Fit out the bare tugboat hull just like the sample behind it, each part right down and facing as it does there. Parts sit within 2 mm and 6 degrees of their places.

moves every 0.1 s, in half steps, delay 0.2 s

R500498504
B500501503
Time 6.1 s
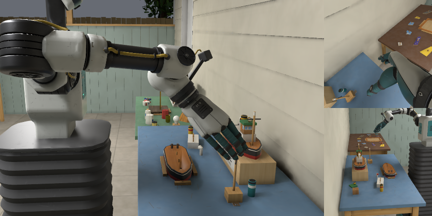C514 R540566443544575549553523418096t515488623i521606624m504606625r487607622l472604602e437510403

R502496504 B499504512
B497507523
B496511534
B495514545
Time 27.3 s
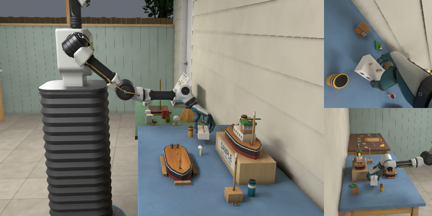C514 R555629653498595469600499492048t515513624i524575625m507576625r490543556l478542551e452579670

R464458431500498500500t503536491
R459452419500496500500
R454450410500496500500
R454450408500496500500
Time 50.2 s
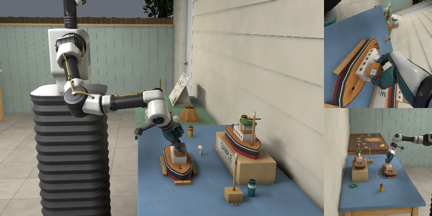C514 R518618563553585504493500600038t514521624i523574625m507574625r490543556l478542551e420569557

R498508502
R498508502t503526492i499486497m499487496
R500504502t501509498i500495499m500495499
Rt500499500i500501500m500501500
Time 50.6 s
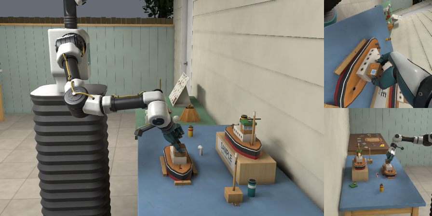C514 R518619563553584504493500600038t514521624i523574625m507574625r490543556l478542551e420570557

Rt500497500i500503500m500503500
Rt500496500i500505500m500505500
Rt501489500i500511500m500510500r500499504l501498503
Rt501491500i500508500m500507500l500499503
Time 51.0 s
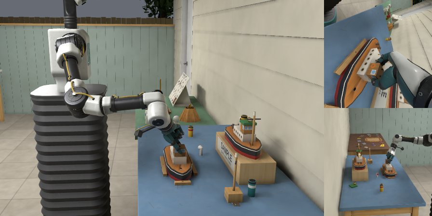C514 R518620563554584504493500600041t514519624i524575625m507575625r490543556l478542551e420570558

Rt501495500i500503500m500503500r500498507l501498505
Rr500499504l500499503
hold
Rt500501500r500500502l500500502
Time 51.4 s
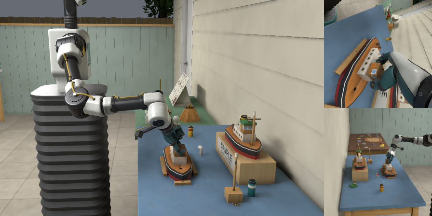C514 R518620563553584504493500600059t515510624i524585625m507584625r490541560l478541554e421570558

Rr500500502
Rr500500502
R498492502r500500502l500500502
R498472502r500500502
R498450502498502500500t500499500i500501500m500501500
R500438498498510502500
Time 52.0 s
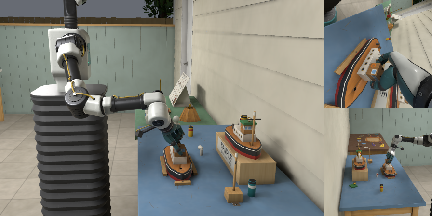C514 R518620563553584504493500600057t515511624i524583625m507583625r490541564l478540558e420570558

R503436492501520506500t500496500i500503500m500503500l501499501
R505448486503528508500t500497500
R506462481501532510500t500495500i500504500m500504500
R508470479501534510500i500503500m500503500
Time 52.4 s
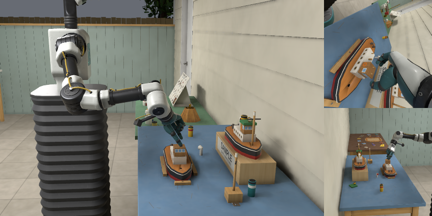C514 R518611562552585500498501600058t515510624i524584625m507584625r490541566l478540559e418564553

R508470481503534510500t500496500i500505500m500505500
R506470481503534510500t500497500i500503500
R506472481503532508500
R505482490500520504500
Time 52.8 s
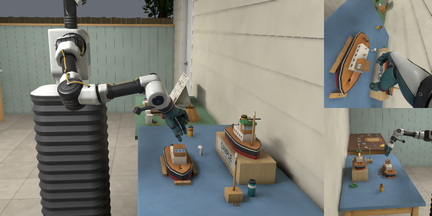C514 R519603557544589489525500597068t515505624i524588625m507588625r490541566l479539560e417560550

hold
R500496502
hold
hold
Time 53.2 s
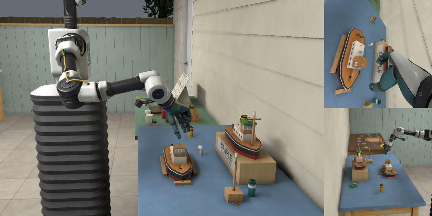C514 R520599554538591484539500592072t515503624i524590625m507591625r490541566l479539560e417559549

hold
B500500502
B500499510
B501497522
B501495533
B502494543
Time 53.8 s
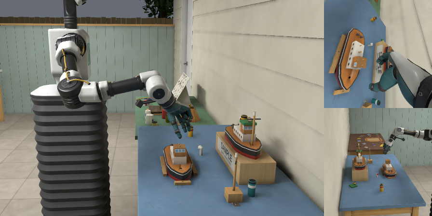C514 R521599554538591484538500592072t515503624i524590625m507591625r490541566l479539560e418559549

R500498502 B502493554
B503492562
B503491568
B503490572
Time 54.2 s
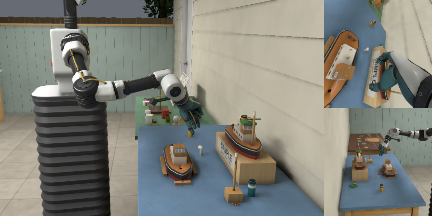C514 R533599567540591488528500596072t515503624i524590625m507591625r490541566l479539560e434559551

B503490576
B503490578
B504490578
B504490575
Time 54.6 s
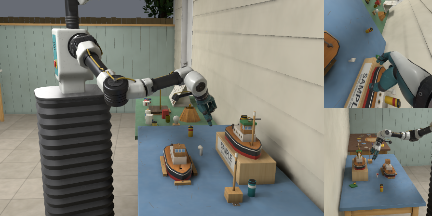C514 R555599600541591498504500600072t515503624i524590625m507591625r490541566l479539560e459559560

B503490571
B502491566
B502492558
B502493550
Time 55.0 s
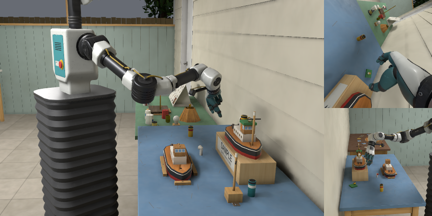C514 R568599636541591507481501598072t515503624i524590625m507591625r490541566l479539560e484559574

B502495541
B501496531
B501498519
hold
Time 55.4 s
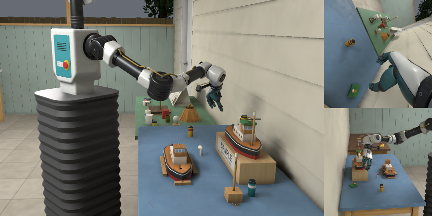C514 R571599661539591514466500594072t515503624i524590625m507591625r490541566l479539560e498559587

hold
hold
hold
hold
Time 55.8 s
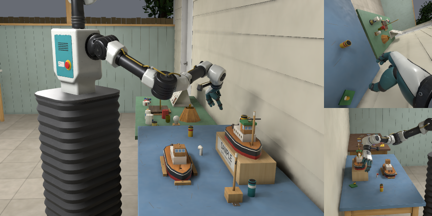C514 R572599667539591515463501593072t515503624i524590625m507591625r490541566l479539560e501559590

hold
hold
hold
R506506495500514504500
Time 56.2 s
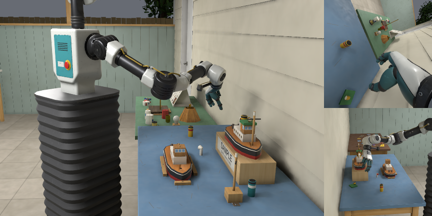C514 R572599666539591515463500593072t515503624i524590625m507591625r490541566l479539560e501559590

R517516490501530508500
R521520490499536512500
R521518492499536512500
R521520490499536510500
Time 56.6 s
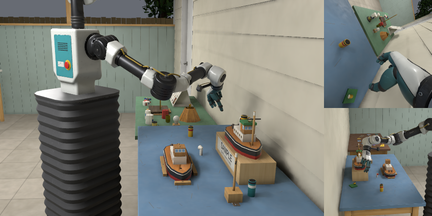C514 R574601665537592511473499596072t515503624i524590625m507591625r490541566l479539560e501560590

R521520490501536510500
R521518490501536510500
R521518490499536510500
R521520488499536510500
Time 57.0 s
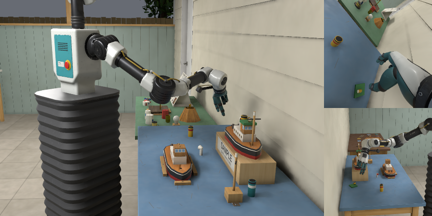C514 R578606663531595503496499600072t515503624i524590625m507591625r490541566l479539560e500565594

R521520488499536510500
R521520488501536510500
R521518488505536508500
R523518488507536507500
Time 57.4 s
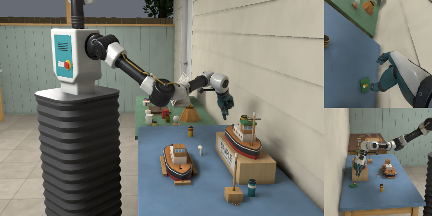C514 R583611660522597494526500597072t515503624i524590625m507591625r490541566l479539560e499569600

R521520488507536507500
R521520486507536507500
R521520486507536507500
R521518486507536507500
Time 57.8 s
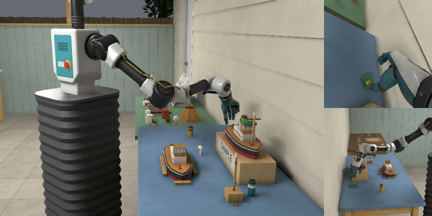C514 R588616657513599494550498586072t515503624i524590625m507591625r490541566l479539560e499572605

R521518488507536507500
R521520486507536507500
R521522486507534507500
R515530489505528506500
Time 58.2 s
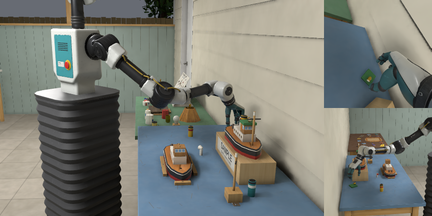C514 R593621654505600497571499570072t515503624i524590625m507591625r490541566l479539560e499573610

R509532493502520504500
R502522498
hold
hold
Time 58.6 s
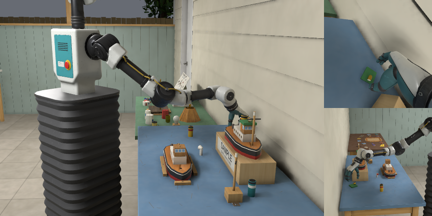C514 R597628652500600500584500554072t515503624i524590625m507591625r490541566l479539560e500574616

hold
hold
R498516500500502500500
R500538498
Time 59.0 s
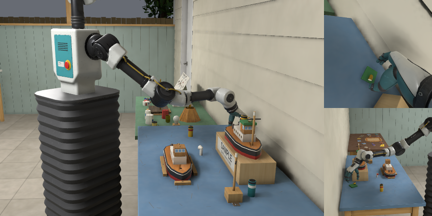C514 R597629652500600500585500553072t515503624i524590625m507591625r490541566l479539560e500574617

R498546500
R498538500500500498500t500502500i500499500
R496528500t500508500i500496500m500497500r500500499l500500499
R496518498t500502500i500498500r500499500
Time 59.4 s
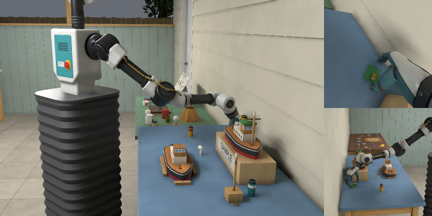C514 R598637652500600500585500552072t515503624i524590625m507591625r490541566l479539560e500574621

Rt500509500i500495500m500495500r500500499
R494498501t500498500i500501500m500499500r500500501
Ri500501500
Rt500510500i500489500m500489500
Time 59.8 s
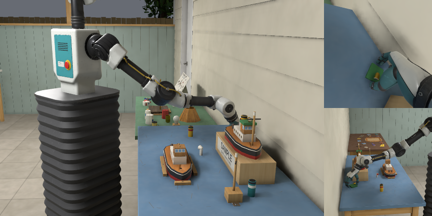C514 R598641652500600500585500553062t515510624i524586625m507587625r490540565l479539559e501574624

Rm500488500
Ri500488500m500488500
Rt500504500i500498500m500499500r500500499
Rt502518497i499493499m500494498r500500497l500501498
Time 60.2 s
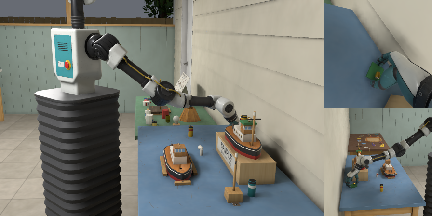C514 R598641652501600500585499553051t515514625i524580625m507581625r490540566l479539559e500575623

Rt503532492i498486497m499488496l501500497
R496488500t503535490i498483497m499485496r500500497
R498472500t503536489i498480496m499482495r500500497l501501498
R498456500i499479496r500500497l500500498
R496452500r500500497l500500498
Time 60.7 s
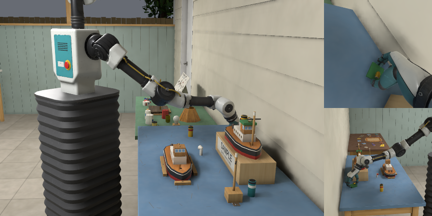C514 R597641652500600500585500553048t515516624i523579625m506580625r490540563l479539557e500575623

R496462498r500500497l500500498
hold
R496492500r500501497l500501498
hold
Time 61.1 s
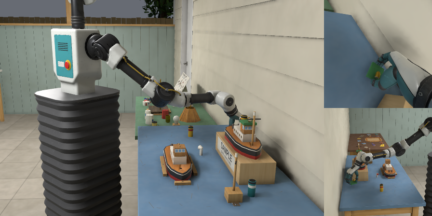C514 R598633652501600500585500553048t515516624i524579625m506579625r490540560l479539554e500575619

hold
R488476497500486500500r499501499l500501499
R476454496500472500500
R469440493500464498500
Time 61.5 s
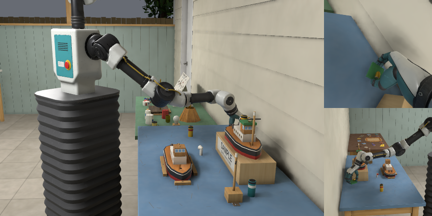C514 R598632652500600500585500552048t515516624i524579625m506579625r491541557l479540552e500575618

R467440495500462500500r500501499l500501499
R467438495500460500500
R468438497502460500500
R465440495502460502500
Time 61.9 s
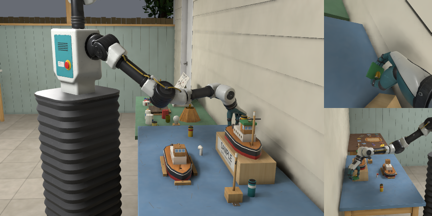C514 R593624651501600500573500568048t515516624i524579625m506579625r490542557l478541552e500571607

R467440495500460502500
R467440495500462500500
R467438495500460500500
R467438495500460500500
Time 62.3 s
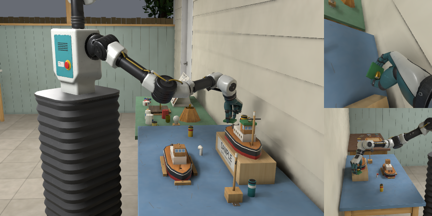C514 R587613650501600500551499586048t515516624i524579625m506579625r490542556l478542551e502563597

R470440497500462502500
R470442497500462502500
R472448496500466500500
R482466498502480500500
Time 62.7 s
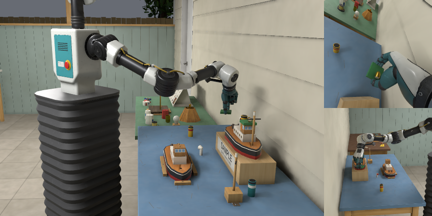C514 R581601648502600500525500597048t515516624i524579625m506579625r490542556l478542551e504555592

hold
hold
hold
hold
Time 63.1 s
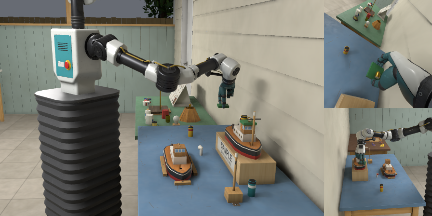C514 R577593648501600501506499600048t515516624i524579625m506579625r490542556l478542551e505551590

R496496500
B499500497
B497502487
B494504472
B491505457
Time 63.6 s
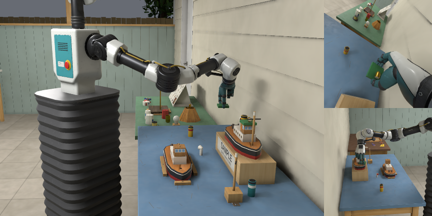C514 R577593647501600501506499600048t515516624i524579625m506579625r490542556l478542551e505551590

B488506446
B486508438
B485509432
B484510428
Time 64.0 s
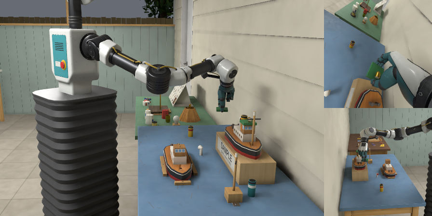C514 R571593625501600500518499598048t515516624i524579625m506579625r490542556l478542551e492550576

B484510428
B485509431
B487508438
B489507447
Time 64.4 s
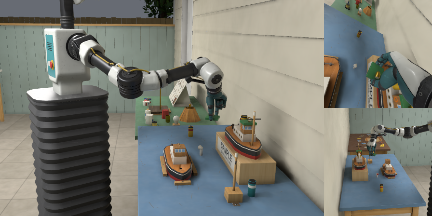C514 R552593587501600500539499592048t515516624i524579625m506579625r490542556l478542551e466551557

B491505460
B494503474
B498501488
hold
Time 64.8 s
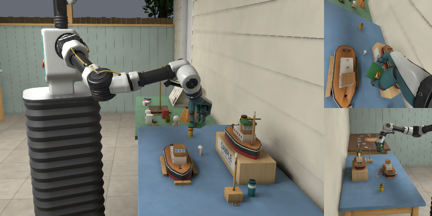C514 R534592562502600500553499585048t515516624i524579625m506579625r490542556l478542551e444551546

hold
hold
R496496502498500500500
hold
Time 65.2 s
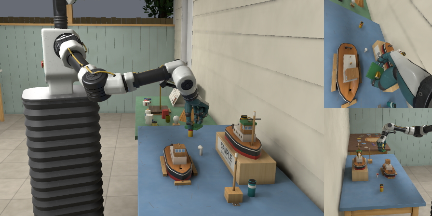C514 R531593558501600500555499584048t515516624i524579625m506579625r490542556l478542551e441551545

hold
hold
R498496502
hold
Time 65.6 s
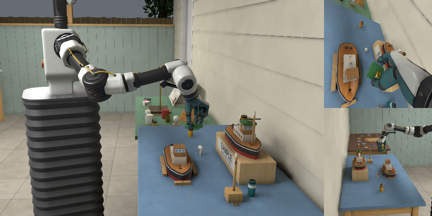C514 R532593559501600500555500584048t515516624i524579625m506579625r490542556l478542551e441551545

hold
R486506505500486500500
R477514510500472500500
R473520510500468500500
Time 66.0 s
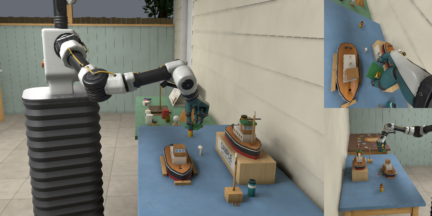C514 R532593559501600500555500584048t515516624i524579625m506579625r490542556l478542551e441551545

R475518510500468500500
R475518508500466500500
R473518510500466500500i497479496m500483496r500501500
R473520510500466502500
